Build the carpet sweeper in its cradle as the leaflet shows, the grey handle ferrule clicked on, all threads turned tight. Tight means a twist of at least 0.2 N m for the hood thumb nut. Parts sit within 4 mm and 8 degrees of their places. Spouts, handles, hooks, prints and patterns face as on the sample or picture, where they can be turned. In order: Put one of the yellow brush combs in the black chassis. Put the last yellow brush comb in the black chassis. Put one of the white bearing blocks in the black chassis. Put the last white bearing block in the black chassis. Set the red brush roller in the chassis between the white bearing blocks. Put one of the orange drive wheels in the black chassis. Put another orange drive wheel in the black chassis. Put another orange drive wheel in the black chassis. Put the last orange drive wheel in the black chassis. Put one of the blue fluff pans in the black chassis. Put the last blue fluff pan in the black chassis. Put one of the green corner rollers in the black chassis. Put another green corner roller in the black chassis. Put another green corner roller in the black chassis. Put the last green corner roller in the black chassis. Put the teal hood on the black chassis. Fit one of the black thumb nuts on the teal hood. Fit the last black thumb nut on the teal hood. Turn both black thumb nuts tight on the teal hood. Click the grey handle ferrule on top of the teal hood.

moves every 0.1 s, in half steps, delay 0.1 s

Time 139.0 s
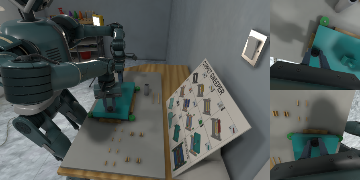C534 R471619388500600500400500493024e443542322 L478619451500600500486500401025e468564526

R499502502501580503500 L500504500500606500500
R500502500499580502500e501498503 L500504500502606501500
R500502500501580503500 L500504500500606500500
R500502500501580503500 L500504500500606500500
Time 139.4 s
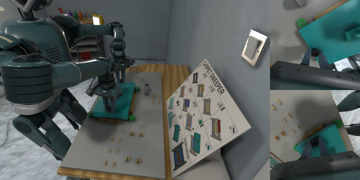C534 R471619388501600500414501552024e443541322 L478619451500600500419500441025e468562526

R499502502501580503500e501494503 L500504500500606500500
R500502500501580503500 L500504500500606500500
R500502500501582503500 L500504500500608500500e502490494
R500502500501582503500 L500504500500608500500
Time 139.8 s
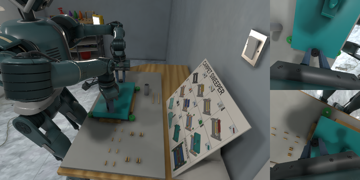C534 R471619388501600500459501591024e443540322 L478619451500600500401500516025e468561526

R500502500502580501500 L500504500500606500500
R500502500502580501500 L500504500500604500500
R500502500501580503500e499496502 L500504500500606500500
R500502500502580501500 L500504500500606500500
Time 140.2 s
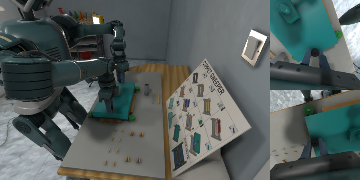C534 R471619388501600499520501598024e444540322 L478619451500600500443500582025e468560526

R500502500502580501500 L500504500500606500500
R500502500502582501500 L500504500500606500500e502492496
R500502500502582501500 L500502500500606500500
R500502500502580501500e498494499 L500502500500606500500
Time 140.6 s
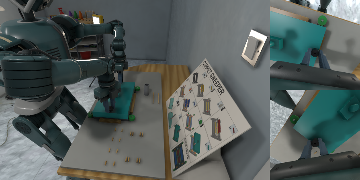C534 R471619388500600499573500569024e444539323 L478619451500600501519499598025e469559526

R500502500502580501500 L500502500500606500500
R500502500502580501500 L500502500500606500500
R500502500502574501500 L500502500500598500500
R500502500502546501500 L500502500500560500500
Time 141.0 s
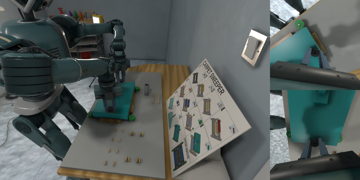C534 R471619388500600499599500514024e444538323 L478619451500600501584499554025e469558526

L500502500500522500500
hold
R500502500502500501500
R500502500502500501510 L500502500500498500510
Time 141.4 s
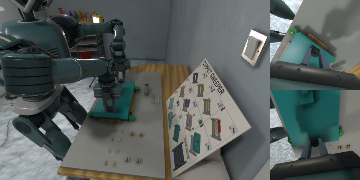C534 R471619388500600499600500494024e444538323 L478619451500600501596500529025e469558526

L500502500500498500509
R500500500
hold
R500498500501498498500 L500500500500498500500
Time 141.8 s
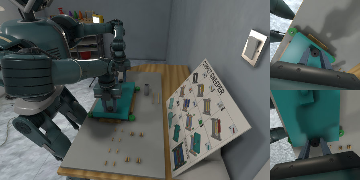C534 R471619388499600500600500493034e444538323 L478619451500600501595500530034e469558526

R500500500501484498500 L500498500500486500500
R501500498500466500500e499496502 L500498500500466500500e500494500
R501500498500436500500 L500498500500436500500
R502500501500410500500 L500498500500410500500
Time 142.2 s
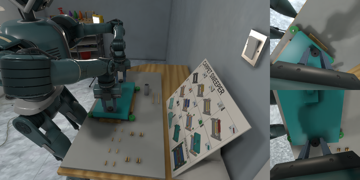C534 R471619388500600500600500506034e443538323 L478619451500600501591499542034e469558526

R500500500500400500500 L500500500500400500500
R500500500501398498500e500500500 L502502501500398500500
R500502500501396498500 L500500500500396500500
R500500500498396499500 L500500500500396500500
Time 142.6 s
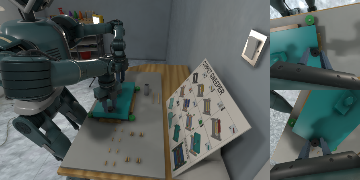C534 R471619388500600500571500571034e443539322 L478619451500600501541499591034e469559526

R500500500498396499500 L500502500500396500500e500500500
R500500500500396500500 L500500500500396500500
R500500500500398500500 L500500500500398500500
R500500500501398498500 L500500500500398500500
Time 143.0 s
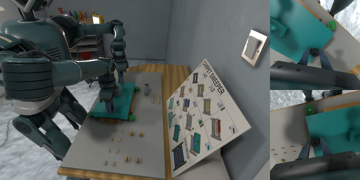C534 R471619388500600500499500600034e443540322 L478619451500600501463499593034e469559526

R500500500501396498500e498500499 L500500500500396500500
R501500498500396500500 L500500500500396500500
R500500500500398500500 L500500500500396500500e500500500
R500500500500398500500 L500500500500398500500
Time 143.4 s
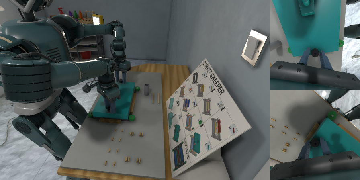C534 R471619388500600500428500570034e443541322 L478619451500600501408499540034e468561526

R500500500500396500500 L500500500500398500500
R500500500500396500500e500498500 L500500500500396500500
R500500500500396500500 L500500500501396498500
R500500500501398498500 L500500500501398498500
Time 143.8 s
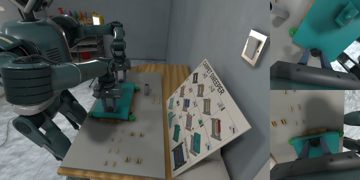C534 R471619388500600500400500499034e443542322 L478619451500600500407500463034e468562526

R500502500501398498500 L500500500500398500500e500500500
R500500500500396500500 L500500500500396500500
R500500500500396500500 L500500500500396500500
R500500500500396500500e500498500 L498502499500396500500
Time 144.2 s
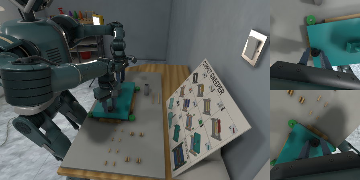C534 R471619388500600500430500428034e443543321 L478619451500600501461501408034e468562526

R500500500500398500500 L500500500500396500500
R500500500500398500500 L500500500500398500500
R500500500501396498500 L500500500500398500500e500502500
R500500500501396498500 L500500500500396500500
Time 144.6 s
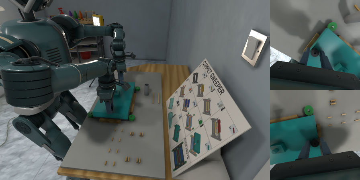C534 R471619388500600500502500400034e443543321 L478619451500600501537500407034e468564526

R500500500498398499500e503500503 L500500500500396500500
R500500500498404499500 L500500500500404500500
R500500500500440500500 L500500500500440500500
R500500500500480500500
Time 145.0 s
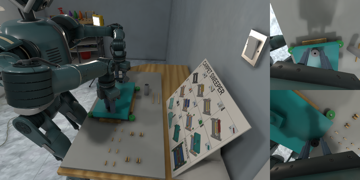C534 R471619388500600500571500429034e443544321 L478619451500600501591500459034e468565526

hold
R500500500500500500466 L500500500500500500466
hold
hold
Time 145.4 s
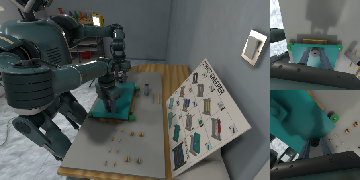C534 R471619388500600500577500436031e443544321 L478619451500600501595500468034e468565526

hold
R501500498500502500500 L500500500500504500500
R501502498500516500500 L500502500500516500500
R501502498500534500500e499492502 L500502500500534500500
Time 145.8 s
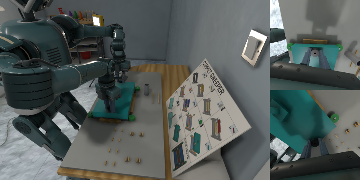C534 R471619388500600500577500436025e443544321 L478619451500600501594500467026e468565526

R501502498500564500500 L500502500500564500500
R501502498500590500500 L500502500500588500500e501488503
R501502498500602500500 L500502500500600500500
R501502498499604502500 L500502500500602500500
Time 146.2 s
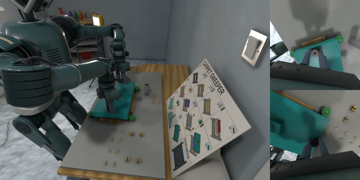C534 R471619388500600500541500409025e443543321 L478619451500600500570500429026e468564526

R501502498500604500500e500496500 L500502500500602500500
R501502498500604500500 L500502500500602500500
R501502498502602501500 L500502500500602500500
R501502498502602501500e498494499 L500502500500602500500
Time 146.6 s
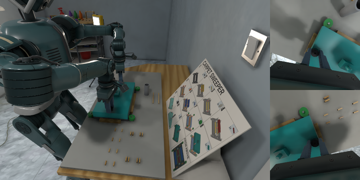C534 R471619388500600500465500406025e443543321 L478619451500600500500500400026e468563526

R501502498502604501500 L500502500500602500500
R501502498500604500500 L500502500500602500500
R501502498500604500500 L500502500500602500500
R501502498500604500500 L500502500500602500500
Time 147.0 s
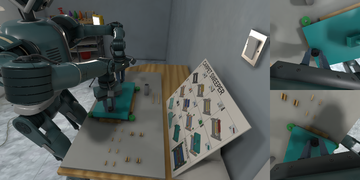C534 R471619388500600500410500457025e443542322 L478619451500600500430500428026e468562526

R501502498500604500500e500494500 L500502500500602500500e503490499
R501502498502604501500 L500502500500602500500
R501502498501604503500 L500502500500602500500
R501502498499602502500e500494500 L500502500500602500500
